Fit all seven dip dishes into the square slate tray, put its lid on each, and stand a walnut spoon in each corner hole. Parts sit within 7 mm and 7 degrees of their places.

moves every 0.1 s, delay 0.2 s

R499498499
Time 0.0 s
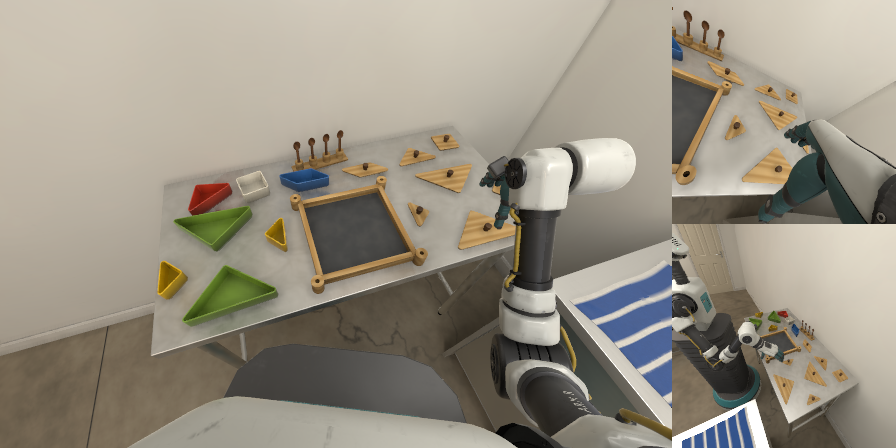C554 R587614347500600500510500600096t515488623i521606624m504606625r487607622l472604602e577621267 E506554

hold
Ri501500500r500489501l500498501
Ri502500500m501500500r500458494l502476507
Ri502500500m502500500r502437467l506446496
Rm502500500r503450448l507440468
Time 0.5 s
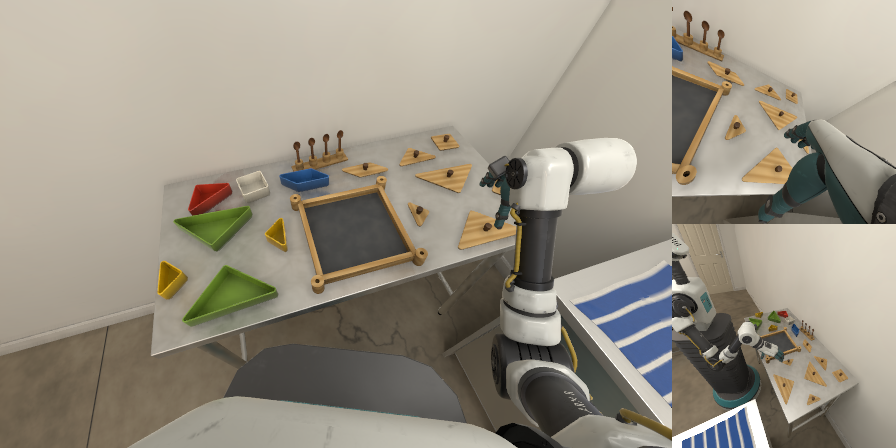C554 R587614347500600500510500600096t515488623i522605624m504606625r487599622l472602603e577621267 E506554

Rl505462455
Rl501489465
Rl500500486
Rr500501495l500501494
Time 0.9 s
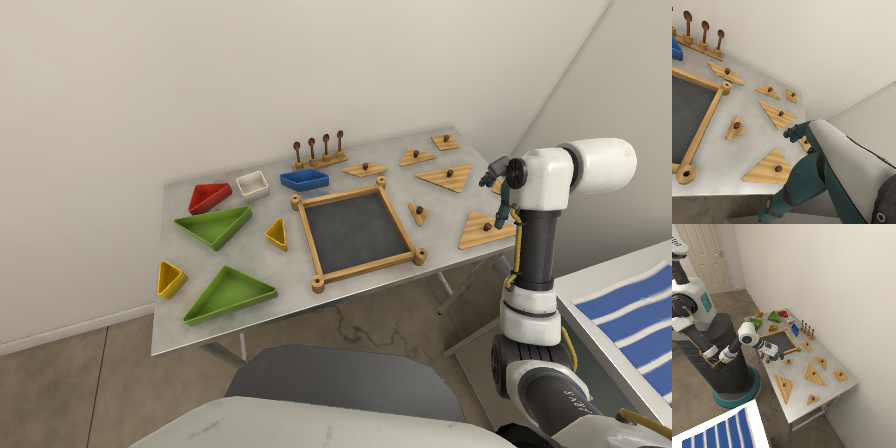C554 R588614347500600500510500600096t515488623i523606624m506606625r490539572l479537570e577621267 E506554

E490498
E466494
E433489
E401483
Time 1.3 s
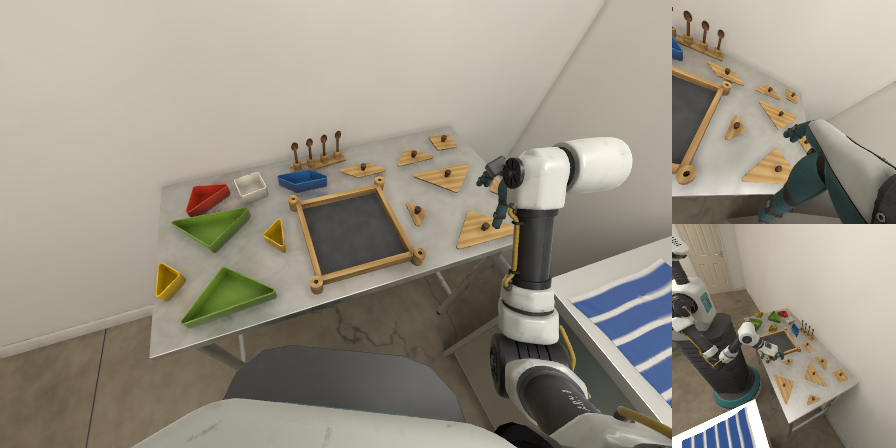C554 R585614349500600500507500600096t515488623i523606624m506606625r490540567l478539560e577621268 E504554

E381480
E377479
E390481
E418486
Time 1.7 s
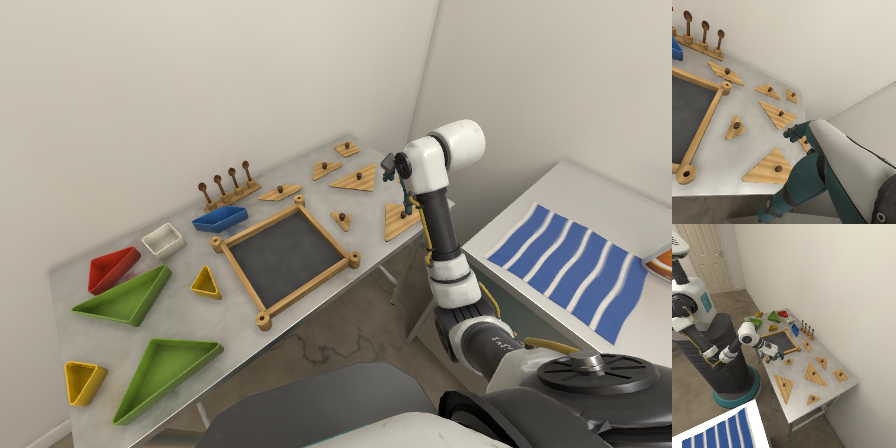C550 R530616371500600500466500594096t515488623i523606624m506606625r490540566l478539560e555622294 E480549

hold
hold
hold
hold
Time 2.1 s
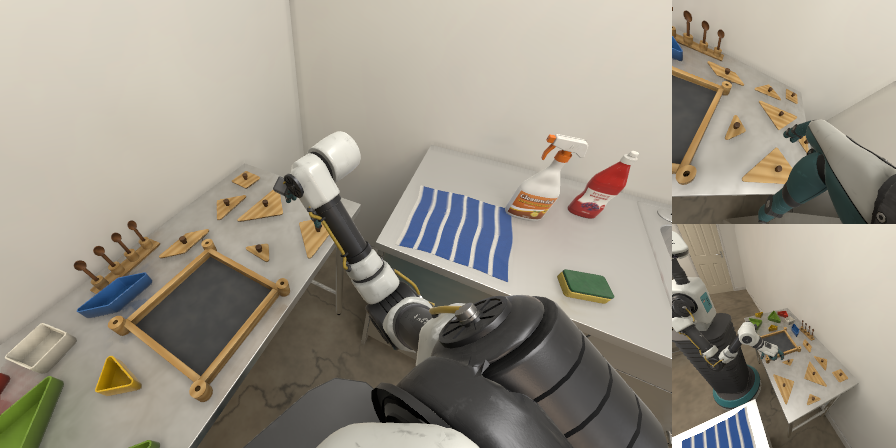C547 R482617371500600500436500577096t515488623i523606624m506606625r490540566l478539560e531623307 E461546

hold
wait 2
B500500502
B500501508
B501502518
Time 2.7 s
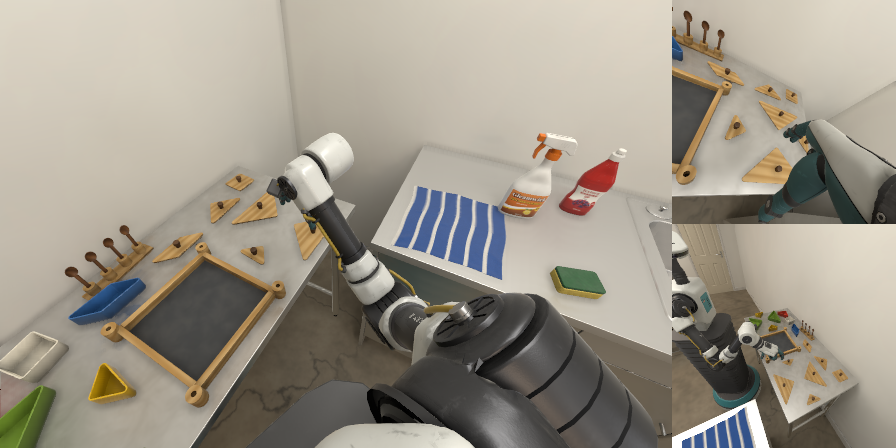C546 R480617371500600500435500576096t515488623i523606624m506606625r490540566l478539560e530623308 E460546

B502503529
B502504539
B502505548
B503506556
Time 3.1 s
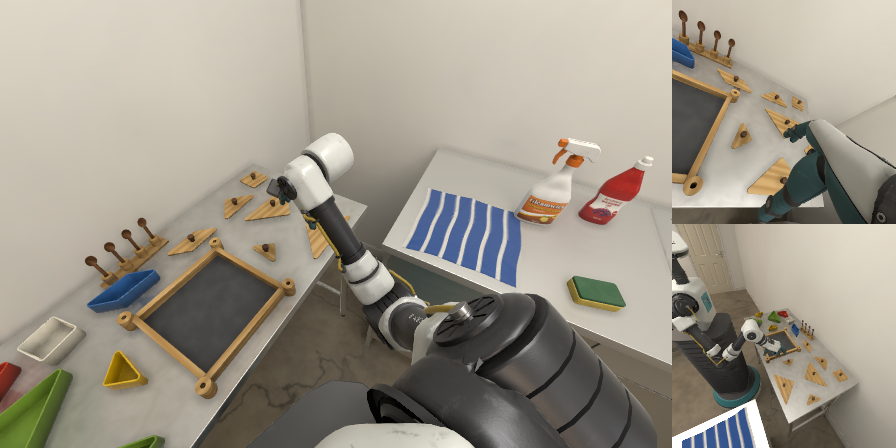C546 R479617371500600500435500576096t515488623i523606624m506606625r490540566l478539560e531623307 E460546

B503507563
B503508569
B503508574
B504508577
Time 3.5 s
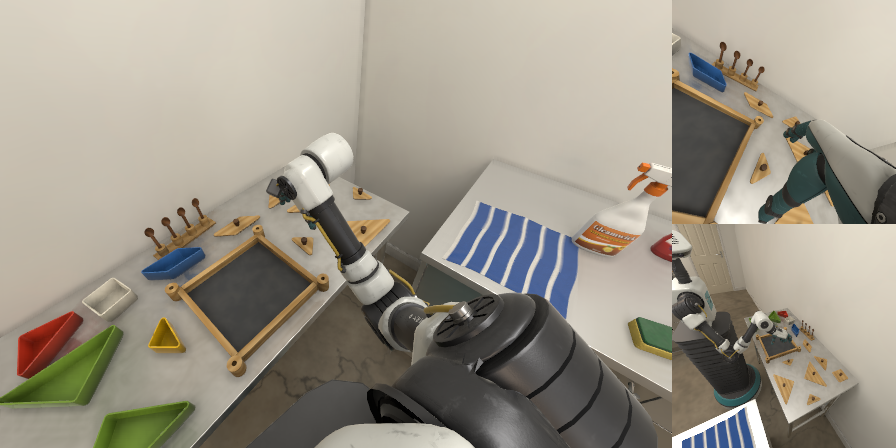C546 R479617371500600500435500576096t515488623i523606624m506606625r490540566l478539560e532623307 E460546

B504508579
R499499499 B504508578
B503508575
B503508573
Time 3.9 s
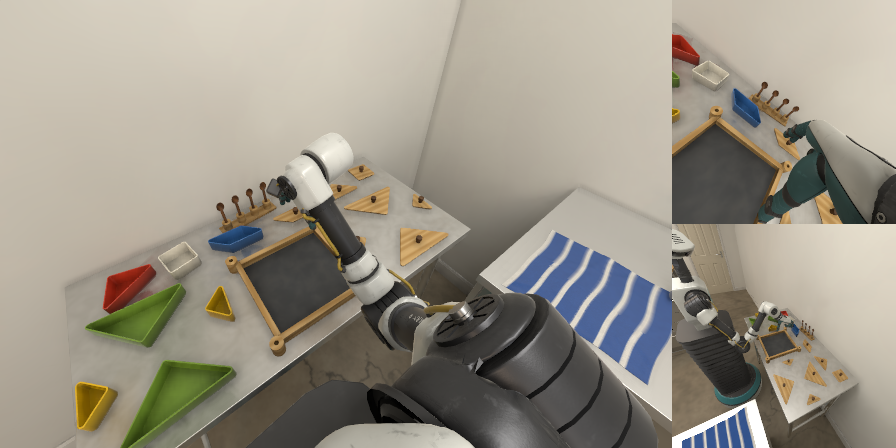C546 R480617371500600500435500576096t515488623i523606624m506606625r490540566l478539560e533623307 E460546

B503508568
B503507562
B503506556
B503505548
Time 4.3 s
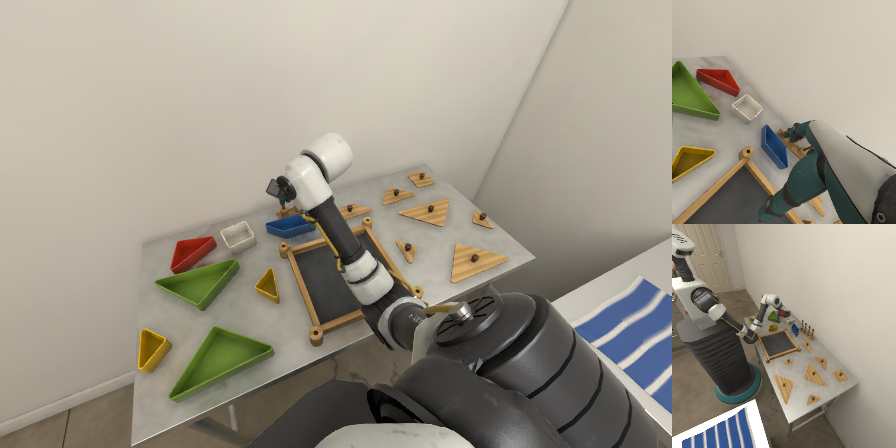C546 R479617371500600500435500576096t515488623i523606624m506606625r490540566l478539560e532623307 E460546

B502504538
B501503527
B501502517
B500500507
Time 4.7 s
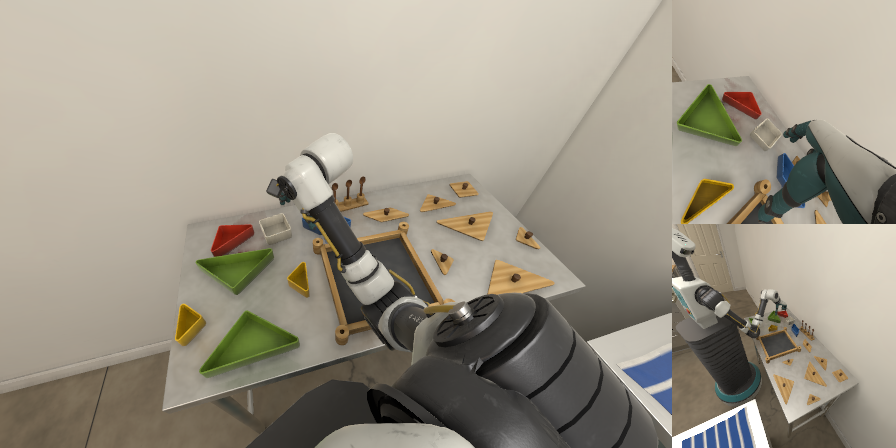C546 R480617371500600500435500576096t515488623i523606624m506606625r490540566l478539560e531623307 E460546

hold
hold
hold
hold
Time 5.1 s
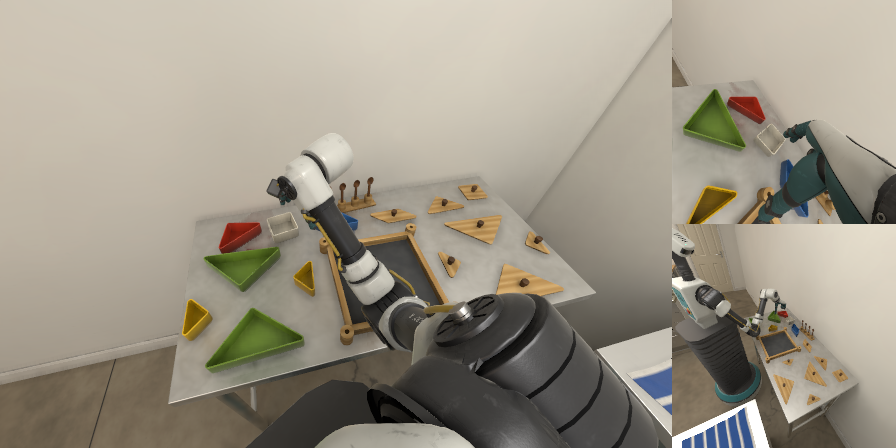C546 R480617371500600500435500576096t515488623i523606624m506606625r490540566l478539560e530623308 E460546

hold
R491503501501500501500t500511501i500485501m500488500
R483508505502499501500
R473514508502498502500t500514501i501488500m500488500
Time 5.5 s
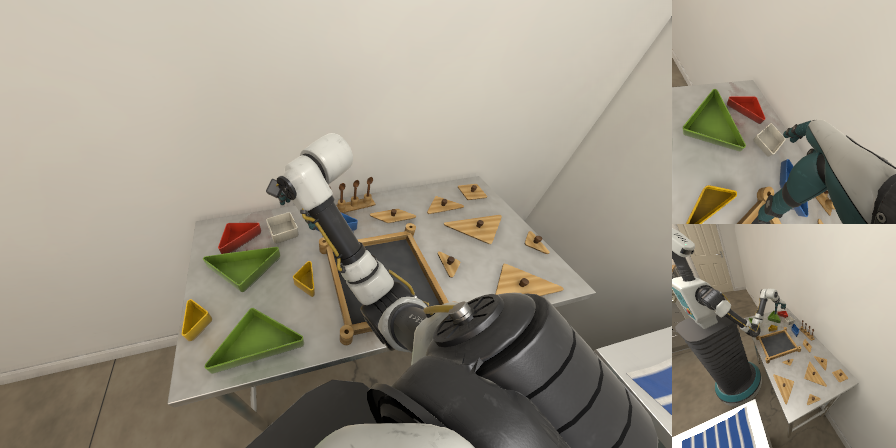C546 R479617371500600500435500576096t515488623i523605625m506606625r490540566l478539560e530623308 E460546

R464518511503498503500t500512500i501489500m500488500
R458524513504498503500t500512500i500488500m500488500
R455527514505498504500t500512500i500488500m500488500
R455529514505498504500t500511500i500488500m500488500
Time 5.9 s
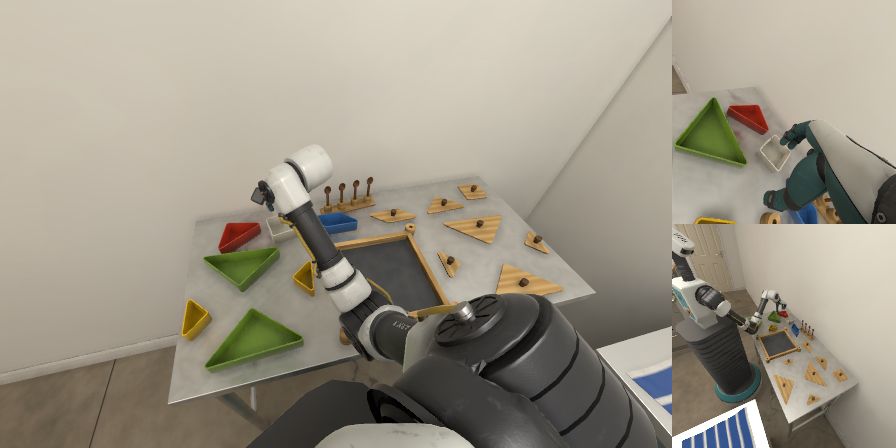C546 R467624376496600503434495575066t515506625i524585626m506588625r490540566l478539560e519624303 E460546

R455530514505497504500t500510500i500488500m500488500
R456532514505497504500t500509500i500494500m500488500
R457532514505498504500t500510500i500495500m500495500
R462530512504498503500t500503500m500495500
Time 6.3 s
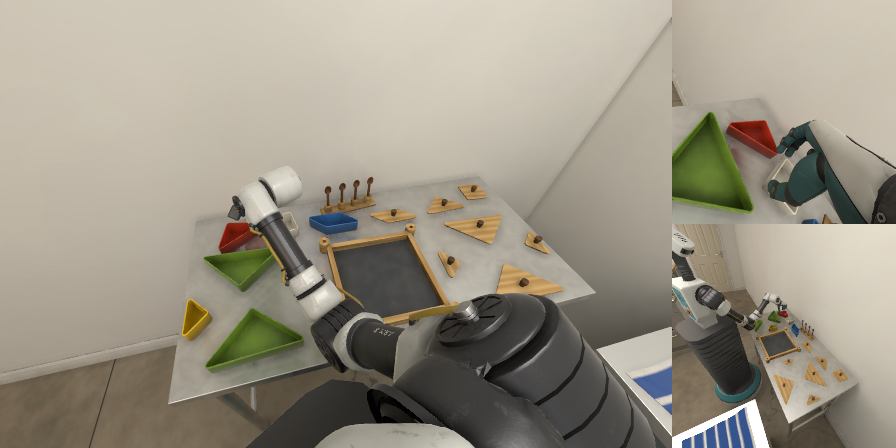C546 R448637382491599508431488571038t515519625i524570626m506573626r490540566l478539560e507623299 E460546

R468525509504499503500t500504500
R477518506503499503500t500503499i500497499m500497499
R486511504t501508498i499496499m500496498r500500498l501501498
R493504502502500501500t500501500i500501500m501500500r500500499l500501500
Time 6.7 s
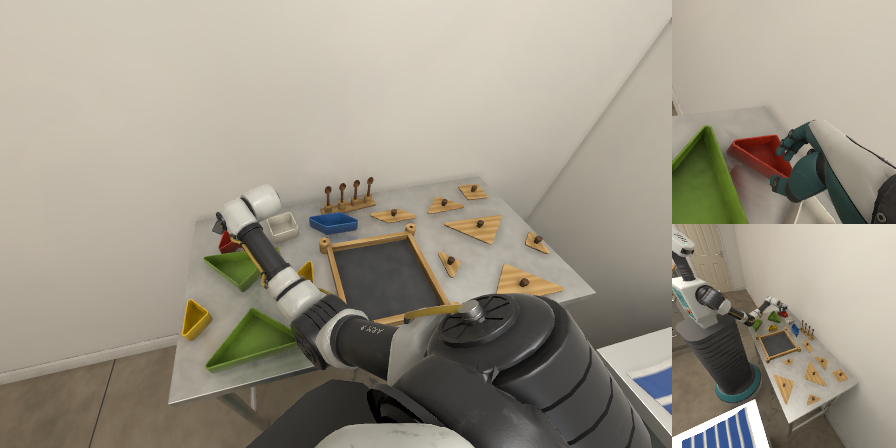C546 R433650387487598513430482569026t515525625i524567626m506566626r490540566l478539560e499619298 E460546

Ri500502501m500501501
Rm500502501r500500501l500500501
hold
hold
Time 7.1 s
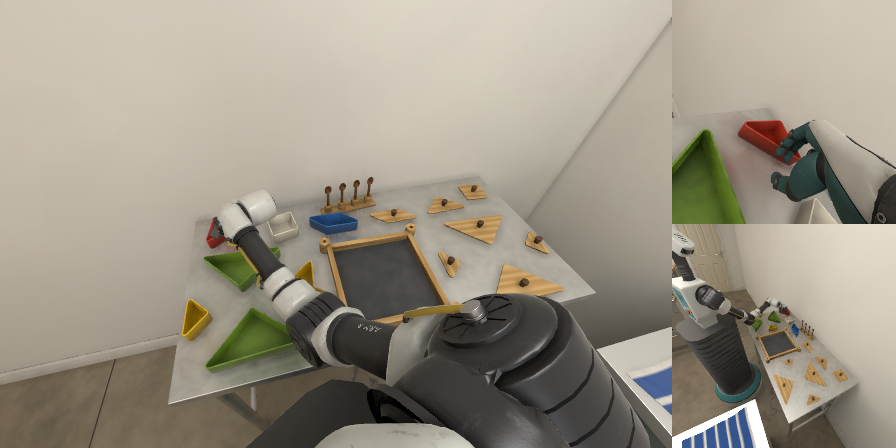C546 R430652388486598514430480568023t515528624i524566626m506566625r490540565l478540560e497618299 E460546

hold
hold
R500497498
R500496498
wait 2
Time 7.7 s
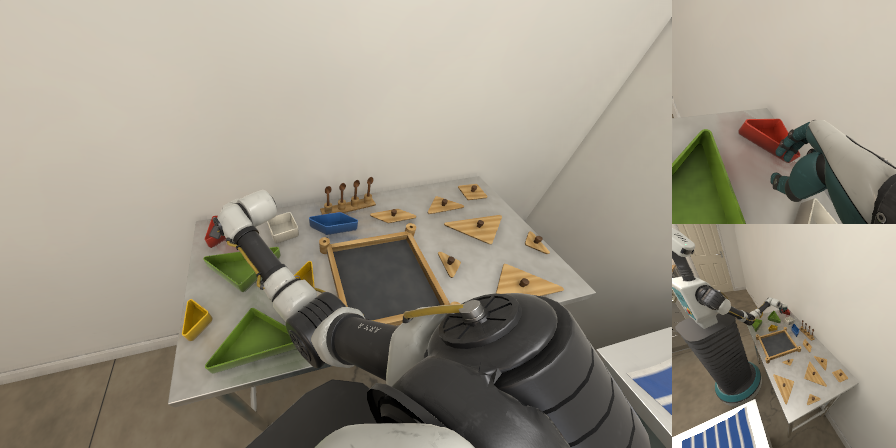C546 R430652388486598515430480568024t515527624i524567626m506566625r490540566l479539560e497618299 E460546

hold
R492497503500499500500
R484496507500498500500
R476496512500497500500
R472498514500496500500
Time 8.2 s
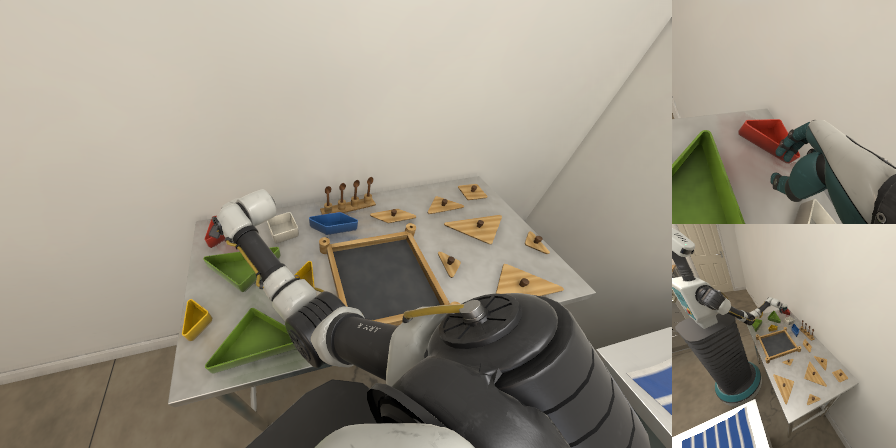C546 R429652389486598514430480568024t515527624i524567626m506566625r490540566l479539560e496617300 E460546

R476498512
R484499507501498500500
R493499502
hold
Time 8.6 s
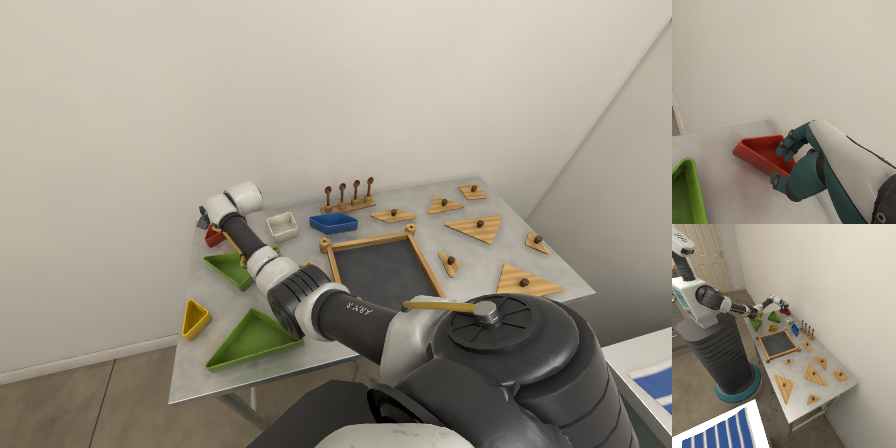C546 R418651394485598513427480565024t515527624i524567626m506566625r490540566l479539560e489606307 E460546

R500497499
hold
hold
R500508499t500505500i500493500m500495500
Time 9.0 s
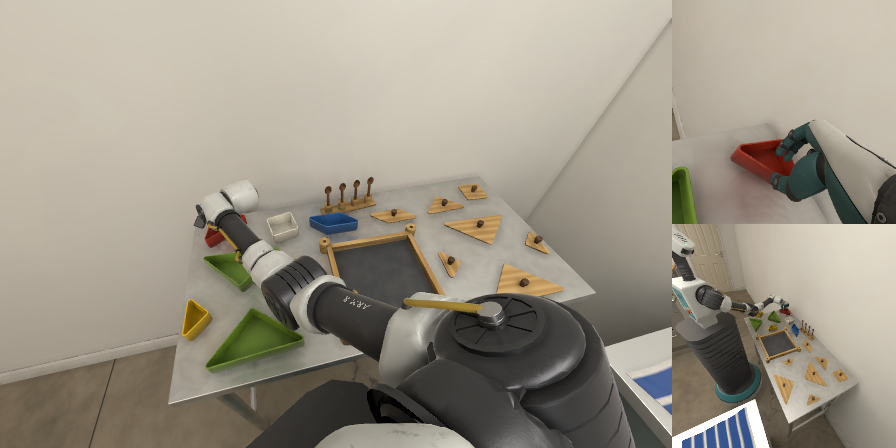C546 R416651395485598514426480564024t515527624i524567626m506566625r490540566l479539560e487604308 E460546

R500516499
R501519500t500505500i500493499m500495500
R500516500t500504500i500493499m500495500
R500509499t500504500i500494500m500495500
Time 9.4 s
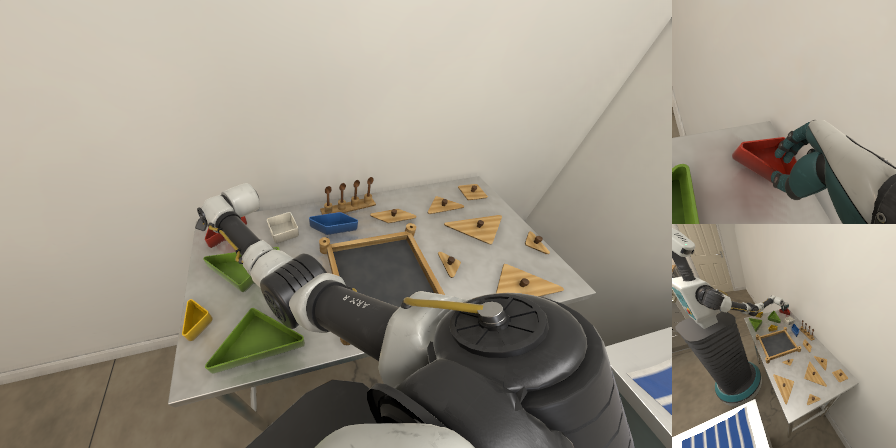C546 R416655395485598514426480564017t515531624i524561626m506563625r490540566l479539560e487603309 E460546

Rt500504500i500495500m500495500
Rt500505500i500495500m500495500
Rt500505500m500495500
Rt500501499i499499499m500499499
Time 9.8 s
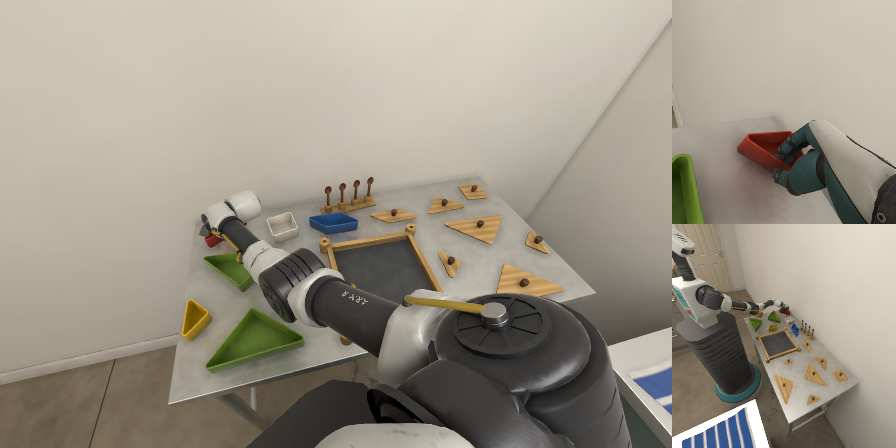C546 R416660396485598514426480564005t515535625i524554626m506557626r490540566l479539560e486601310 E460546

Rt500507497i498496498m500498498r500500499l500500499
Rt501514495i498493497m500495497r500500497l500500497
Rt502517494i498491497m499493497l501500497
Rr500500497
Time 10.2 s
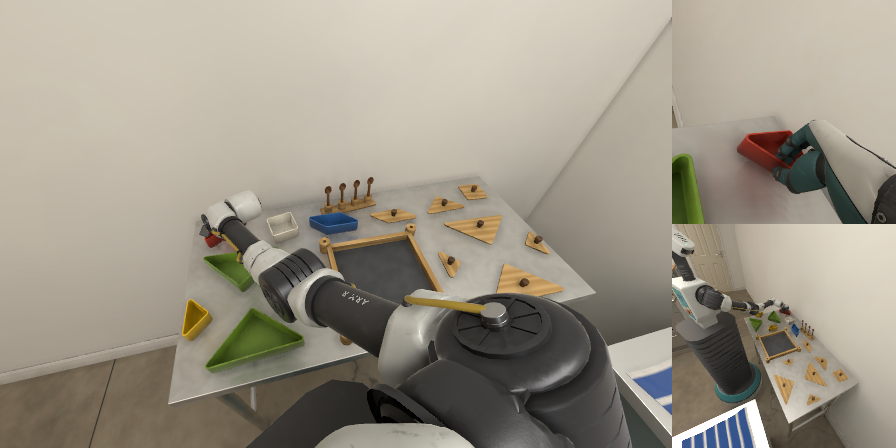C546 R416660396485598514426480564001t515537624i523553625m506554625r490540566l479539560e486601310 E460546

R500496498i498491496m499493496r500500497l501501498
R500489498l500500498
R500481498r500500497l500500498
R500474499m500493497r500500497l500500498
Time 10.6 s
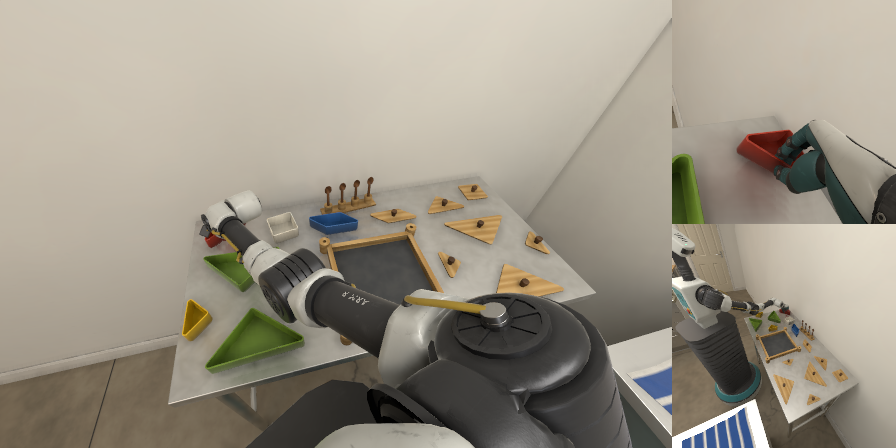C546 R416660396485598514426480564000t515539624i523552625m506553625r490540562l479540556e486601310 E460546

R500472499
R500474499r500501498l500501498
R500479498
R500487498
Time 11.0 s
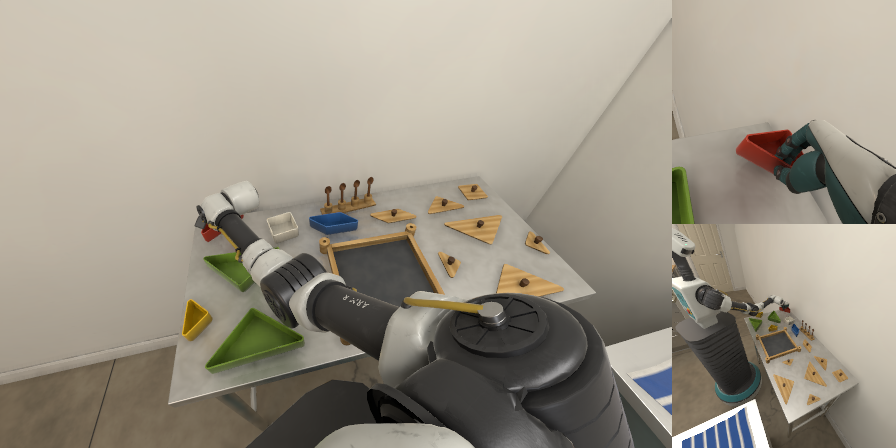C546 R416651396485598514426479564000t515539624i524552625m506553625r490540559l479540554e487603309 E460546

Rr499501499l500501498
hold
hold
R509495497499503500500r500501499
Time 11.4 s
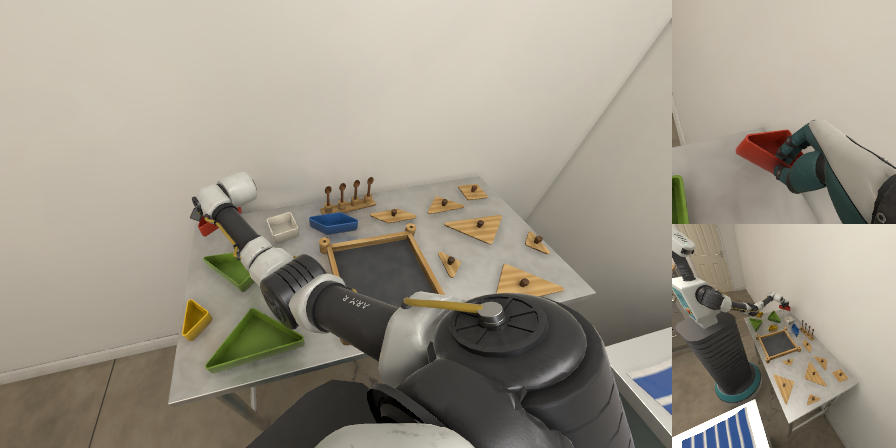C546 R416646396485598514426480564000t515539624i524552625m507553625r490541557l478541551e487603309 E460546

R520493495499507500500
R534492493499511500500
R543491491499514499500
R552491489499517499500
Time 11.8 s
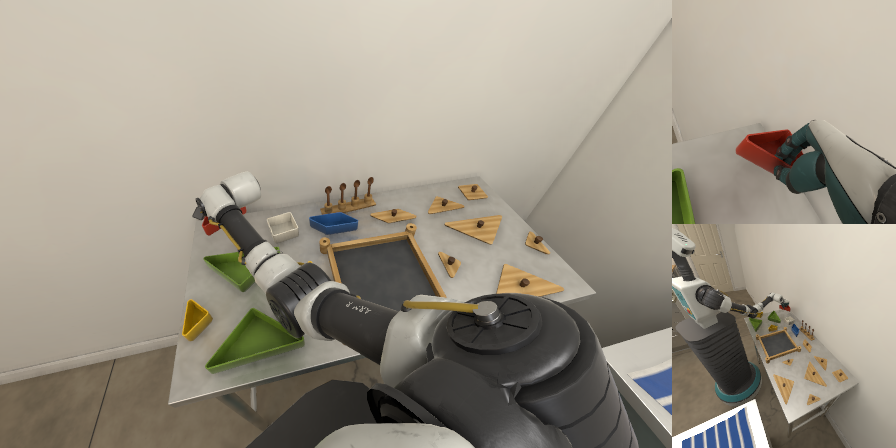C546 R422645395486598514430480569000t515539624i524552625m507553625r490542556l478542551e489607307 E460546

R558491488499519498500
R561492488499520498500
R561493488499520498500
R560495488499520499500
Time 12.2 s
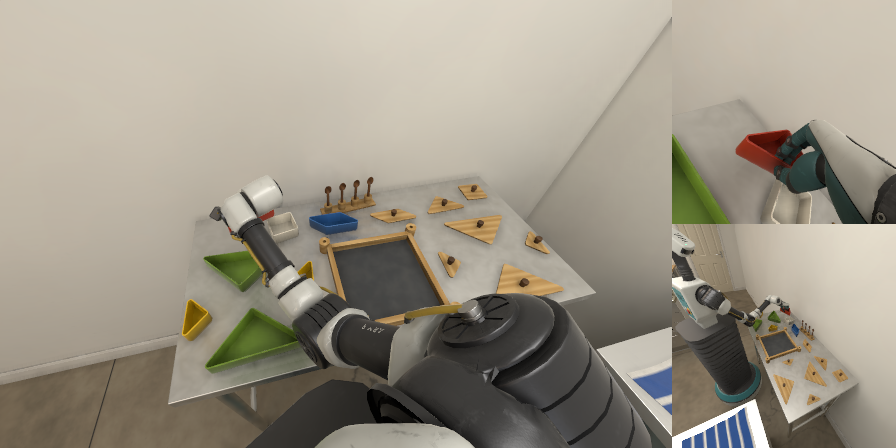C546 R444641391491598515450482584000t515539624i524552625m507553625r490542556l478542551e499619299 E460546

R561496488500521499500
R561496488500521498500
R561497488500520498500
R561498489500520499500
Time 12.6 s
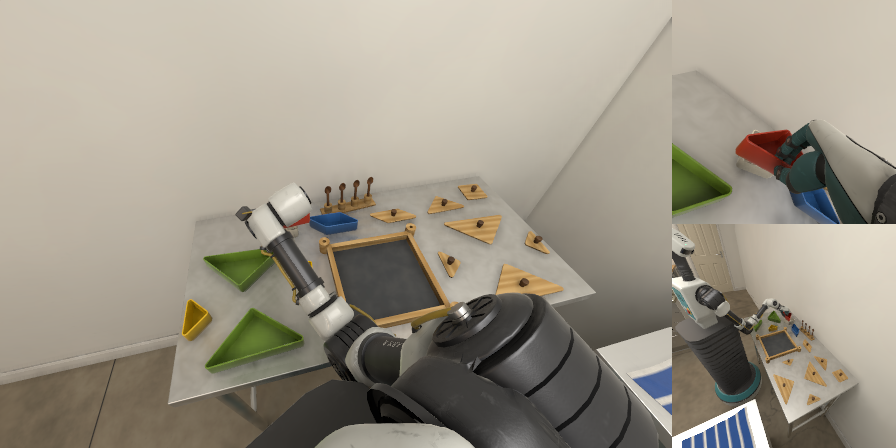C546 R470640386496599517476483596000t515539624i524552625m507553625r490542556l478542551e513628293 E460546

R561499489501520499500
R560499488501520499500
R560499488501521499500
R561500489502521498500
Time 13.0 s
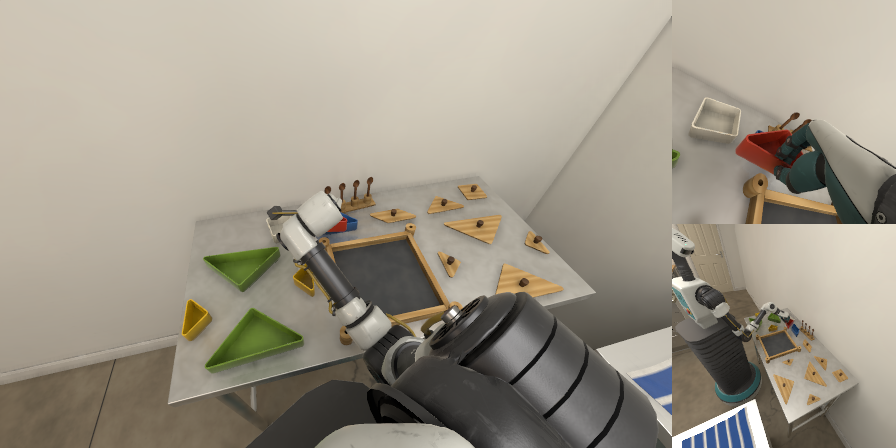C546 R496640382502598518504482598000t515539624i524552625m507553625r490542556l478542551e530632290 E460546

R561501489502520498500
R561503488502520499500
R559503489503520499500
R552503490503518499500
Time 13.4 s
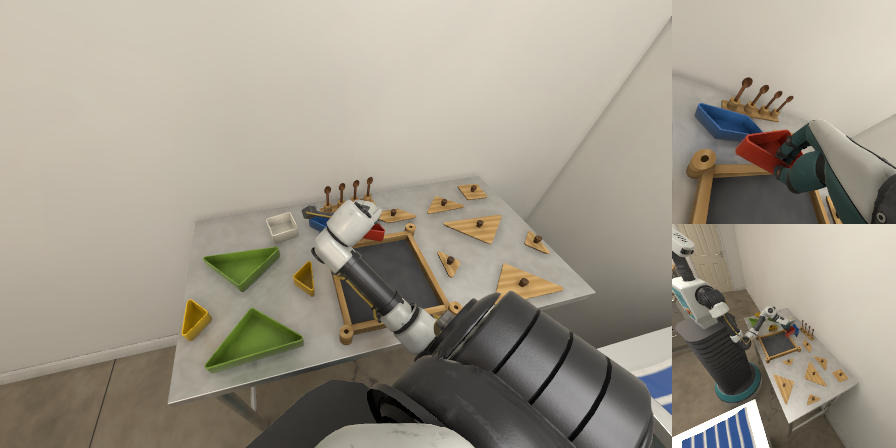C546 R521641378508598519532480592000t515539624i524552625m507553625r490542556l478542551e553630289 E460546

R543504492502515499500
R530503494501511499500
R519502496501507499500
R508501498
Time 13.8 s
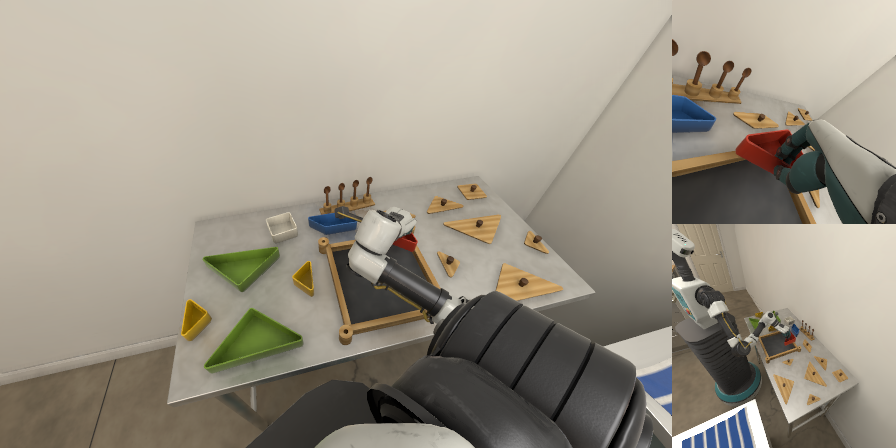C546 R542643374514597519553476581000t515539624i524552625m507553625r490542556l478542551e577619289 E460546

R502500499500501500500
hold
Rt503516494i498492497m499492496r500501499
hold
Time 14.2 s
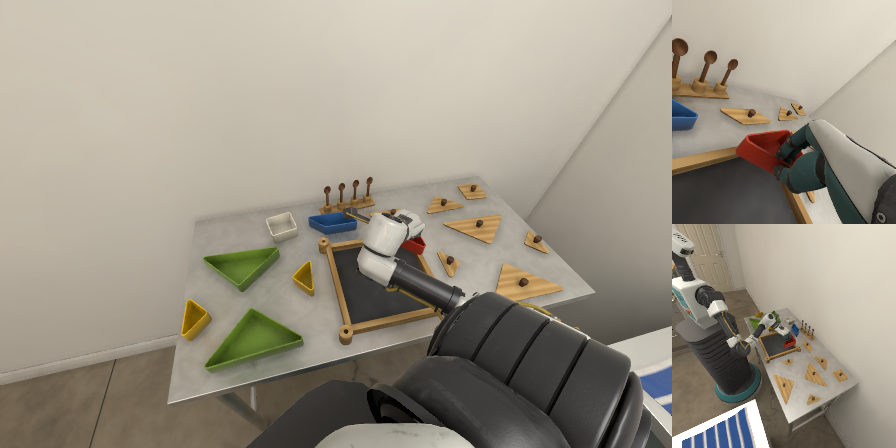C546 R546644373514597520557476579000t515539624i524552625m507553625r490542556l478542551e584614290 E460546

hold
hold
R497499500
hold
hold
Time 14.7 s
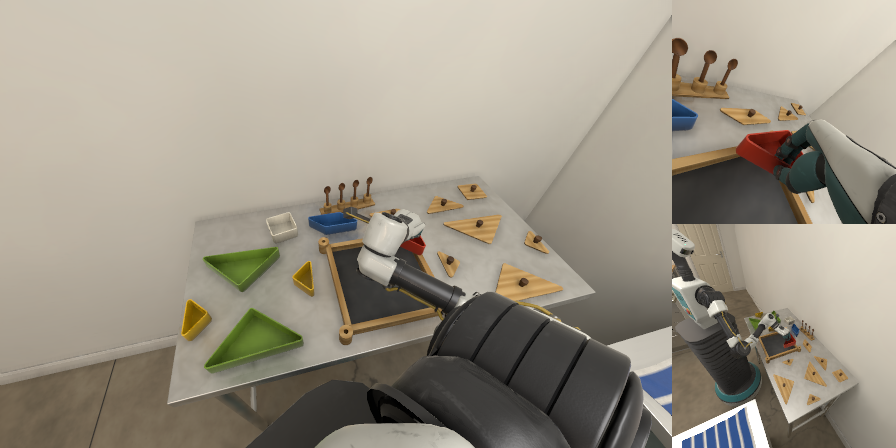C546 R546644373514597519557476579000t515539624i524552625m506553625r490543556l478542551e584614290 E460546

hold
R499504500500499499500
R499510500500498499500
R499513500
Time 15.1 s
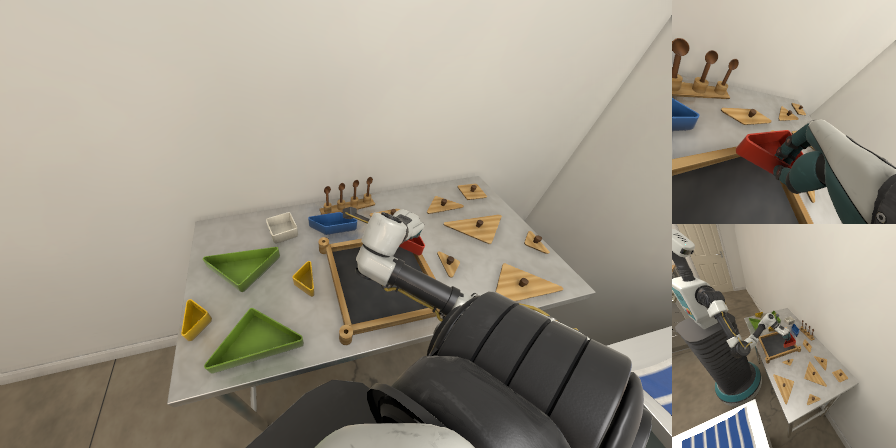C546 R546644374514597519557476579000t515539624i524552625m506553625r490543556l478542551e583615290 E460546

R499513500
R499515500
R498517500
R499515500
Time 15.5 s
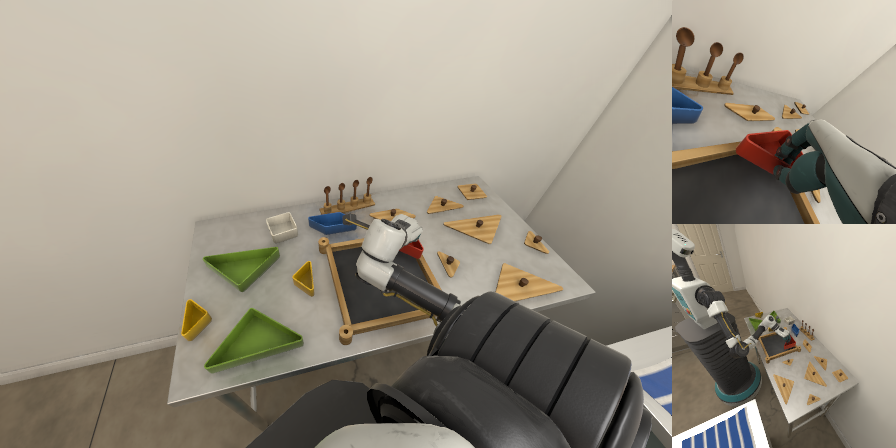C546 R546649374515597519555476580000t515539624i524552625m506553625r490543556l478542551e581618287 E460546

R500512501
R500509501
R500506501
hold
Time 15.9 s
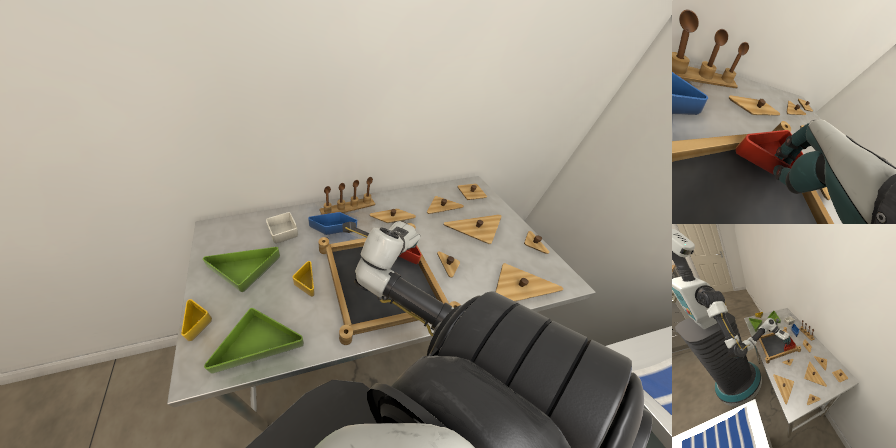C546 R546656374515597519555476580000t515539624i524552625m506553625r490543556l478542551e578621284 E460546

R499500500
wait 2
Rt503512496i498493497m499495497
R499499500t501504499i499498499m500498499
Rt500499500i500501500m500501500
R499497500t500497500i500503500m500503500
R499488500t500495500i500505500m500505500
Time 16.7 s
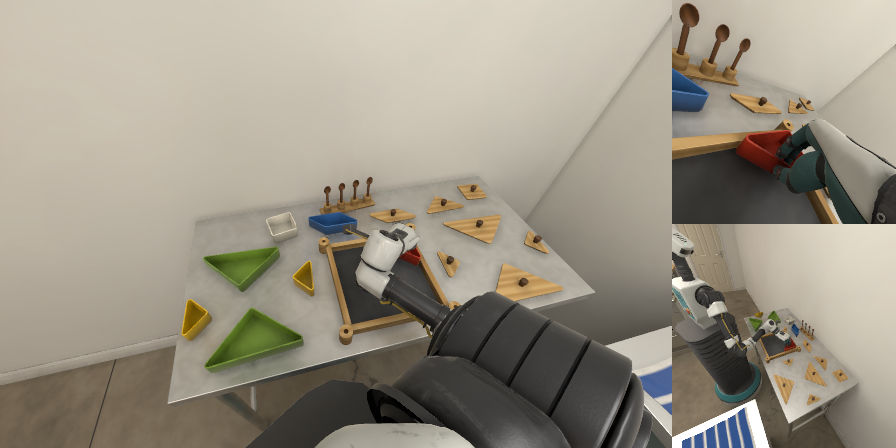C546 R546658375515597520555475580000t515538624i524552625m506553625r490543556l478542551e577622283 E460546

R497477500500499500500t500499500m500503500r500499502l500499501
R489473498499493498500t500493500i500510500m500508500
R478475496498485496500t500493500i500510500m500509500r500498506l501498505
R464482494497476494500m500507500r500499504l501499504
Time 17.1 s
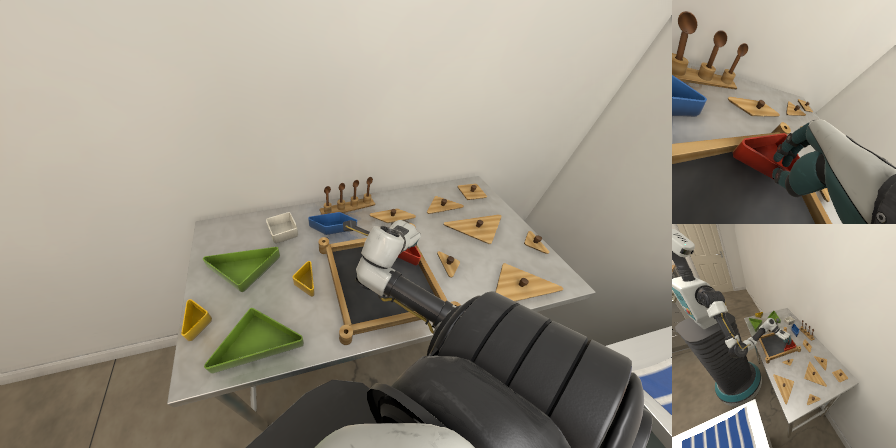C546 R546653375515597520555476580008t515534624i524557625m506558625r490543556l478541551e579619285 E460546

R454491492496469493500i500503500l501498504
R448496491495465492500r500500502l500499504
R447497491495463492500
R447497491495463492500r500500502l500501503
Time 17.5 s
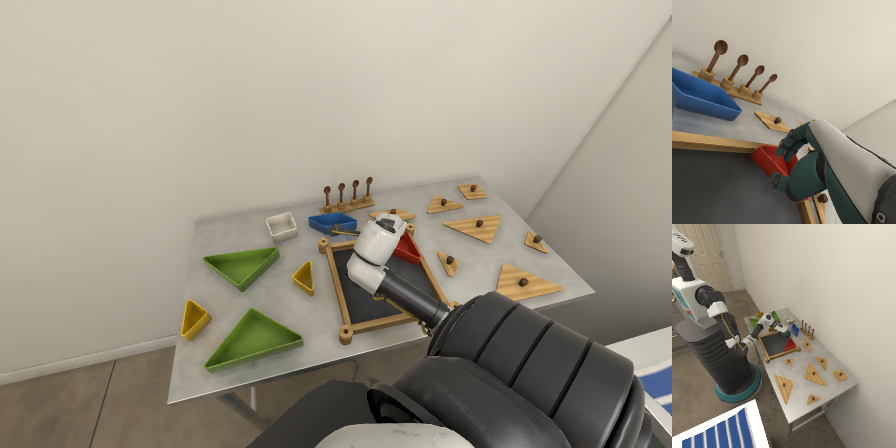C546 R533646372516597520525476594024t515528624i524566625m506566625r490541561l479539555e575623283 E460546

R447498491495463492500r500500502
R447498492495463492500r500500502
R447498491495463491500r500500502
R447499491494463491500
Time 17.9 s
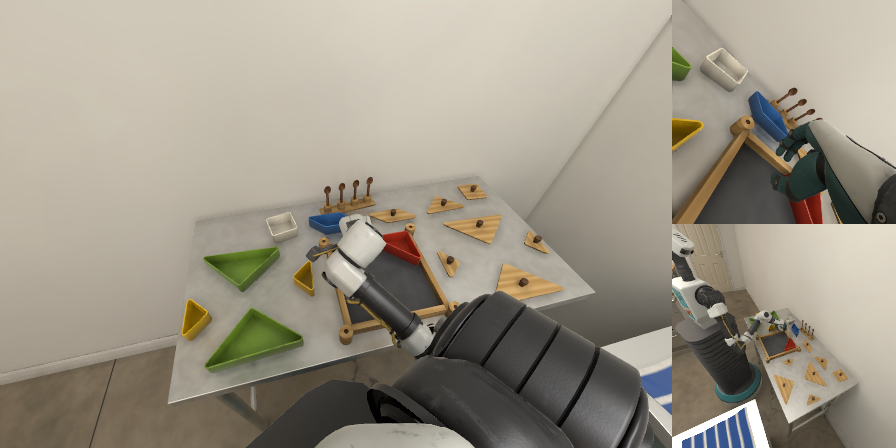C546 R512645369517596522472484594024t515527624i524566625m506566625r490541564l478539559e560631279 E460546

R448500491494463491500r500499501
R448500491494463491500
R448499491494463491500
R447499491494463491500
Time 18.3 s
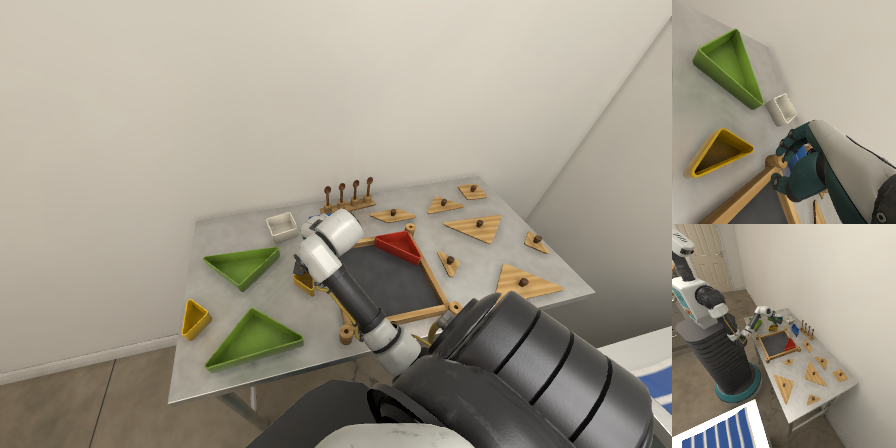C546 R490645365518596523426497567024t515527624i524566625m506566625r490541566l478539560e540635281 E460546

R448500491494464491500
R448500490494464490500
R449500490494464490500
R448499490494464490500
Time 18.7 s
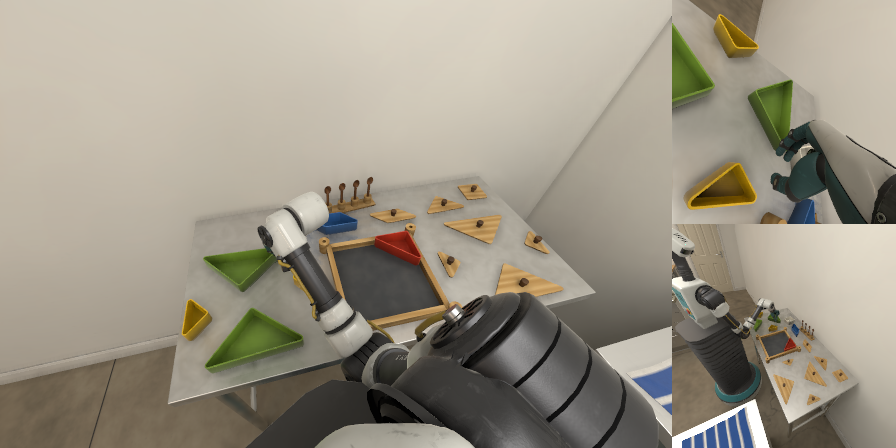C546 R468646362518595524403513520024t515527624i524566625m506566625r490540566l478539560e517631287 E460546

R449499491494465491500
R451499491494466491500
R454500491495467491500
R458503491495471492500
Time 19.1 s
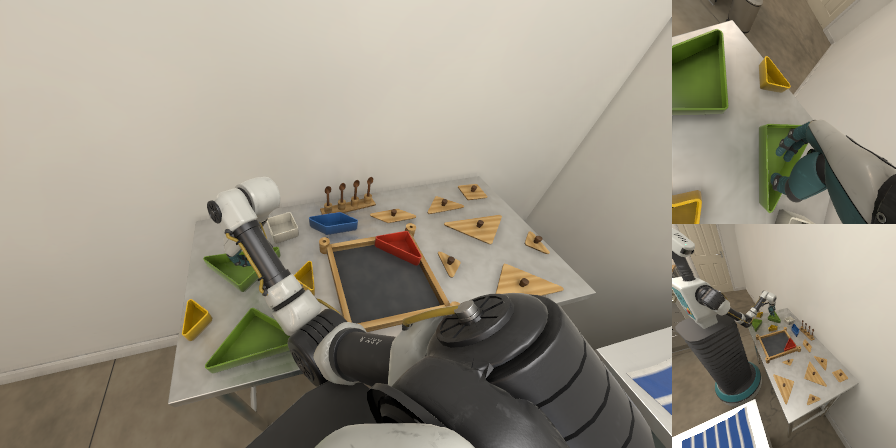C546 R447646358519595526409527467024t515527624i524566625m506566625r490540566l479539560e495620294 E460546

R465507492496475493500
R474510494497481495500
R483510495498487497500
R491507496499493498500
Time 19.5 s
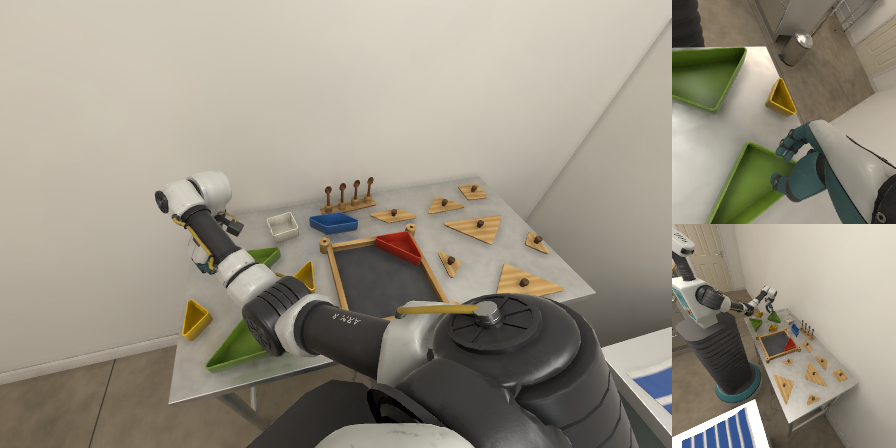C546 R429648355520594527436533431024t515527624i524566625m506566625r490540566l479539560e480604300 E460546

R497503498
hold
R500498499
hold
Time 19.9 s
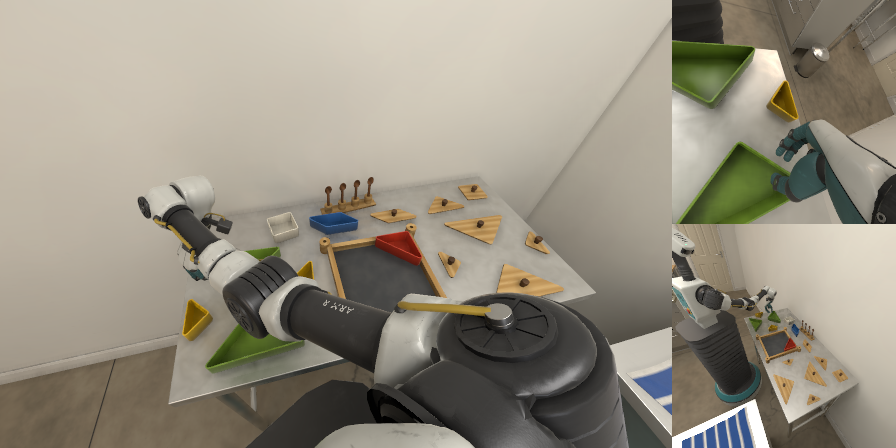C546 R425652354520594527446534423024t515527624i524566625m506566625r490540566l479539560e476596302 E460546

hold
hold
R501498498
R502498497
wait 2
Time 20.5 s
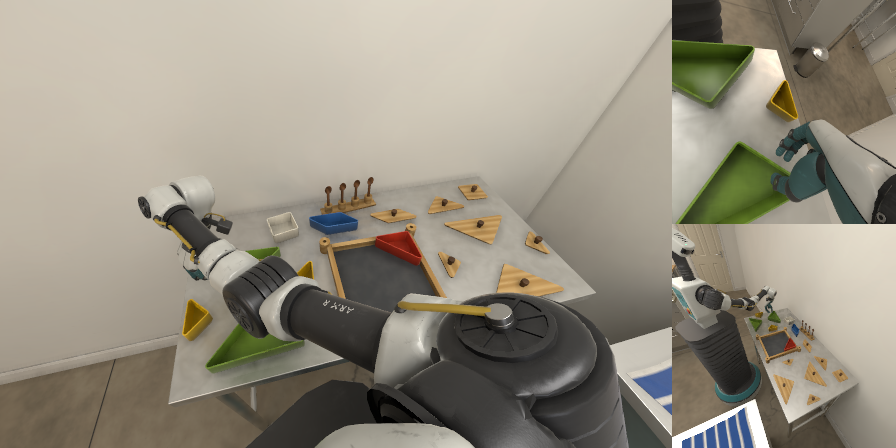C546 R425652354519594528446534423024t515527624i524566625m506566625r490540566l479539560e476596302 E460546

hold
R503507497500499500500t500504500i500495500m500495500
R505515496
R505519496500499500500t500504500i500495500m500495500
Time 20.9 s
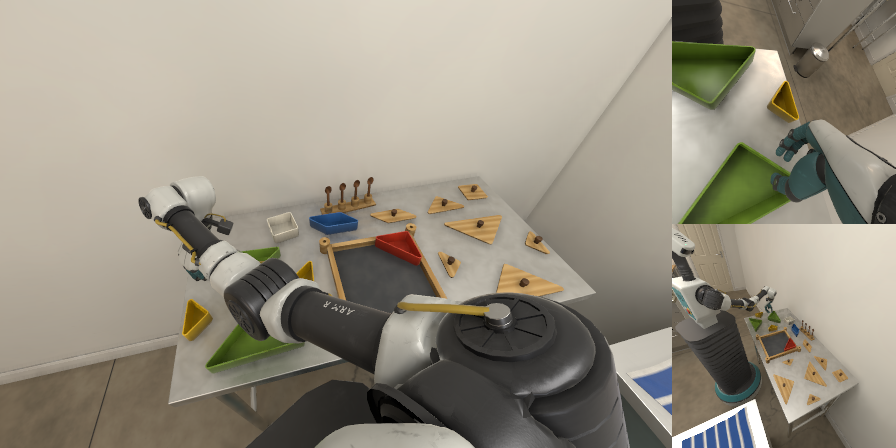C546 R425652354520594528446534423024t515527624i524566625m506566625r490540566l479539560e476597302 E460546

R502515498t500504500i500495500m500495500
R500509498t500504500i500495500m500495500
Rt500504500i500495500m500495500
Rt500504500i500495500m500495500
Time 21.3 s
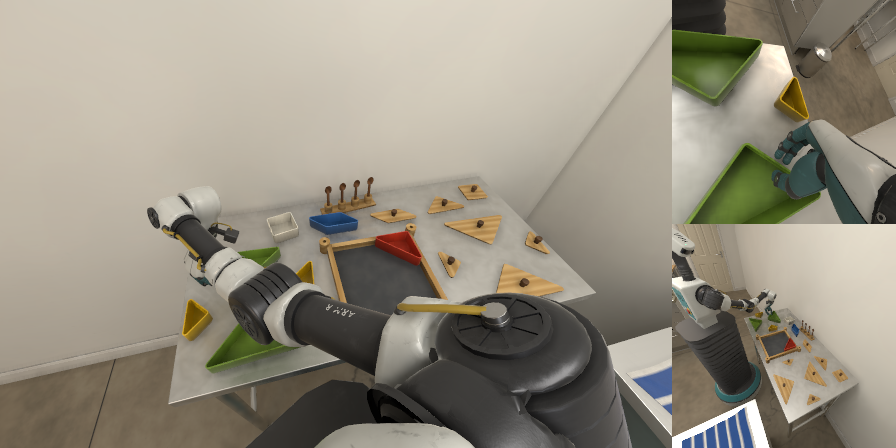C546 R426659353519594528447534422013t515532624i524560625m506560625r490540566l479539560e477599301 E460546

R500498498t500504500i500495500m500495500
Rt500504500i500495500m500495500
Rt500503499i499498499m500499499
Rt501510497i498496498m499497498r500500498l500500498
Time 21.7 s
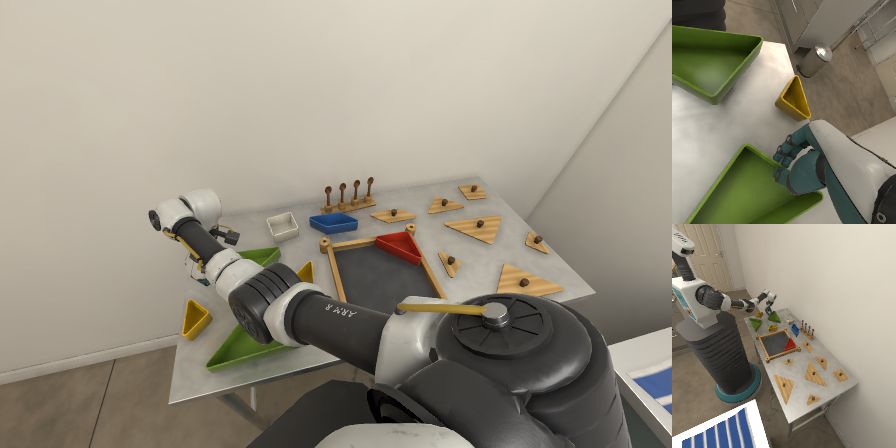C546 R426660353519594528447534422003t515536624i524554626m506554626r490540566l479539560e477599301 E460546

Rt502516494i498494497m499494496r500500497
Rt502517494i498492497m499493496r500500497l501500497
R500497499t502517494i498491497m500492496r500500497
R500491499r500500497l501501498
